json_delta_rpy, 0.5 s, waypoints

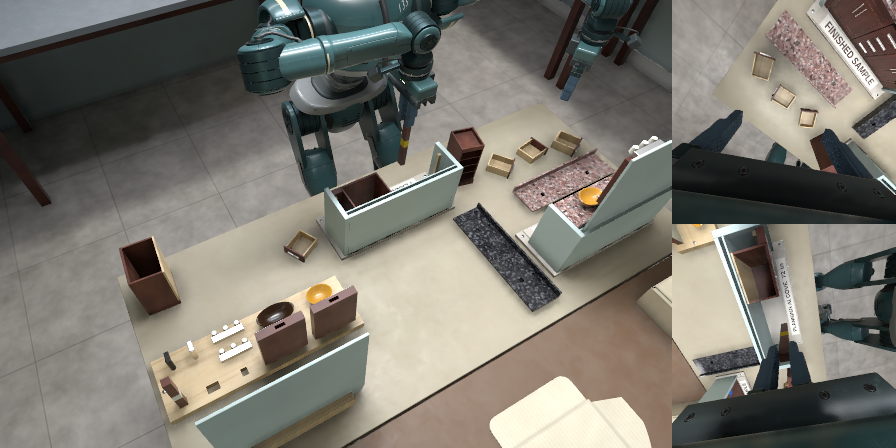R 347 -59 302, 0 -1 -100, -100 -1 0, 15. L 395 412 260, 0 -1 -100, 51 -86 1, 110. Base. Camera 1007 -590 1039, -52 28 -81, 47 88 0

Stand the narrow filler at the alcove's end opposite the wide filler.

{"right": {"position": {"x": -11.4, "y": 80.8, "z": -98.1}, "rotation": {"roll": 1.0, "pitch": -0.1, "yaw": 0.1}, "grip": 0.10}, "left": {"position": {"x": 0.1, "y": -0.9, "z": -0.4}, "rotation": {"roll": -0.4, "pitch": 0.3, "yaw": 0.0}}, "base": {"forward": -0.3, "left": -0.1, "turn_left": 0.0}}
